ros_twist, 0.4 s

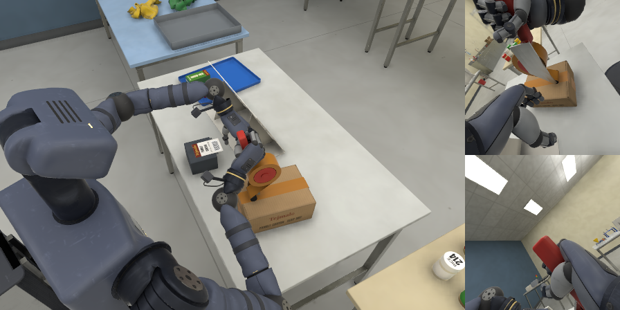R 538 30 373, 65 74 15, 56 -61 56, 0, tips -5 20 121, 20 36 76, 5 31 75, -7 22 72, -18 24 77. L 578 115 192, 0 0 -100, 0 100 0, 72, tips 15 -3 124, 21 -90 126, 4 -90 125, -13 -91 122, -27 -91 109. Base. Camera 28 -435 1024, 46 48 -75, 70 -72 -3

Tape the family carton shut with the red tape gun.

right_twist: {linear: {x: -0.093, y: 0.052, z: -0.005}, angular: {x: -0.10, y: -0.15, z: 0.00}}
right_gripper: {position: 0.000}
right_thumb: {thumb_x: 0.000, thumb_y: 0.000, thumb_z: 0.000}
right_index: {index_x: 0.000, index_y: 0.000, index_z: 0.000}
right_middle: {middle_x: 0.000, middle_y: 0.000, middle_z: 0.000}
right_ring: {ring_x: 0.000, ring_y: 0.000, ring_z: 0.000}
right_little: {little_x: 0.000, little_y: 0.000, little_z: 0.000}
left_twist: {linear: {x: 0.000, y: 0.000, z: 0.000}, angular: {x: 0.00, y: 0.00, z: 0.00}}
left_gripper: {position: 0.071}
left_thumb: {thumb_x: 0.000, thumb_y: 0.000, thumb_z: 0.000}
left_index: {index_x: 0.000, index_y: 0.000, index_z: 0.000}
left_middle: {middle_x: 0.000, middle_y: 0.000, middle_z: 0.000}
left_ring: {ring_x: 0.000, ring_y: 0.000, ring_z: 0.000}
left_little: {little_x: 0.000, little_y: 0.000, little_z: 0.000}
cmd_vel: {linear: {x: 0.000, y: 0.000}, angular: {z: 0.000}}
